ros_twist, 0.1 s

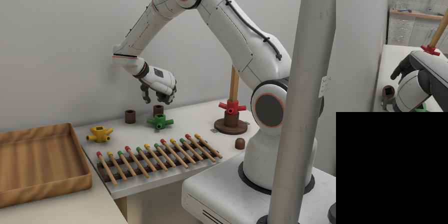R 732 -189 78, 40 -23 -88, -49 -87 0, 37, tips 21 26 176, 21 107 178, 9 62 105, -14 57 94, -30 55 85. Base. Camera -327 658 617, 70 -59 -40, -64 -77 2

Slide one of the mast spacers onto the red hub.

twist: {linear: {x: 0.013, y: -0.010, z: -0.069}, angular: {x: 0.00, y: 0.00, z: 0.00}}
gripper: {position: 0.038}
thumb: {thumb_x: 0.000, thumb_y: 0.000, thumb_z: 0.000}
index: {index_x: 0.000, index_y: 0.000, index_z: 0.000}
middle: {middle_x: 0.000, middle_y: 0.000, middle_z: 0.000}
ring: {ring_x: 0.000, ring_y: 0.000, ring_z: 0.000}
little: {little_x: 0.000, little_y: 0.000, little_z: 0.000}
cmd_vel: {linear: {x: 0.000, y: 0.000}, angular: {z: 0.00}}
